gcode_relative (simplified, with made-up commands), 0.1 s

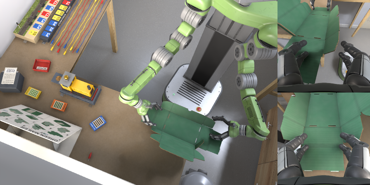R 588 -102 849, -14 72 -67, 98 19 1, 87, tips 19 -52 147, 18 52 146, -18 53 146, -18 -54 146. L 454 224 850, 27 -83 -48, -95 -31 -1, 91, tips 18 54 147, 18 -53 146, -18 -54 146, -18 54 147. Base. Camera 1020 27 2281, -33 -19 -92, -55 84 2

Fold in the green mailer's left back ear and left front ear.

T1 G91 G1 X0.0 Y0.0 Z0.0 A0.0 B0.0 C0.0 S87.3
T1 M100 (ring) 0.0 1.1 -0.1
T2 G91 G1 X12.4 Y-4.0 Z3.5 A3.4 B0.1 C0.8 S91.6
